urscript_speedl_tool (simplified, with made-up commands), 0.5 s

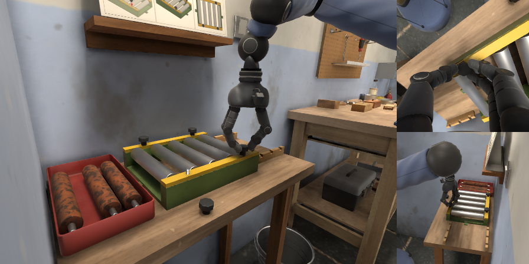R 137 197 567, -1 100 0, -100 -1 -3, 19, tips 0 -21 175, 15 20 177, -15 20 177. Base. Camera 298, 1 27 96, 100 -2 0

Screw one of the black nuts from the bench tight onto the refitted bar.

speedl(in_tool([0.002, 0.006, -0.004, 0.01, 0.00, -1.23]), a=5)
rq_move(203)
set_thumb([0.000, -0.041, 0.011])
set_index([0.000, 0.032, 0.007])
set_middle([0.000, 0.036, 0.008])
set_base([0.000, 0.000, 0.000])
